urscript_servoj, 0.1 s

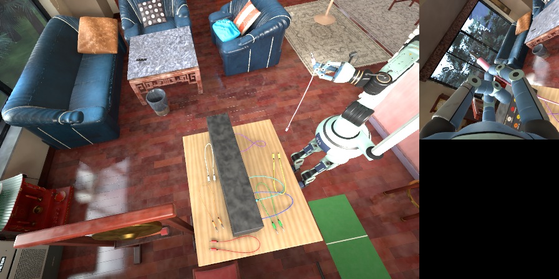R joints -21 -41 131 -98 69 -83, 309 -137 637, 68 -73 6, 3 -5 -100, 13, tips 0 28 99, 6 4 146, -7 4 146. Torso joints 304. Base. Camera 942 456 1254, -6 -51 -86, -96 27 -9
servoj([-0.3720, -0.7160, 2.2910, -1.7046, 1.2054, -1.4527])
rq_move(233)
set_thumb([0.000, 0.028, 0.099])
set_index([0.006, 0.004, 0.146])
set_middle([-0.007, 0.004, 0.146])
set_torso([0.304])
set_base([0.000, 0.000, 0.0000])

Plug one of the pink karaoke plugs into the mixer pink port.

rq_move(223)
set_thumb([0.000, 0.028, 0.100])
set_index([-0.011, 0.002, 0.136])
set_middle([0.011, 0.002, 0.136])
set_base([0.000, 0.000, 0.0001])
